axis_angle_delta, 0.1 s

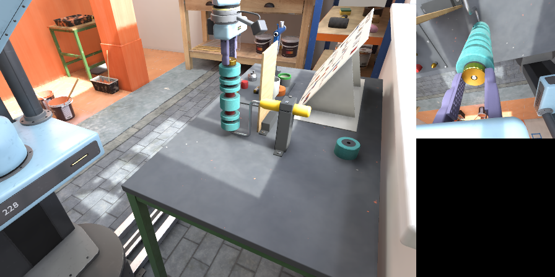R 478 428 236, 0 0 -100, -3 -100 0, 30. Camera 759 -153 452, -42 70 -58, 87 48 -5

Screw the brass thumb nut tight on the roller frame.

position: -0.1 -0.1 0.0; rotation: 0.00 0.00 -1.00 4.0; gripper: 0.0
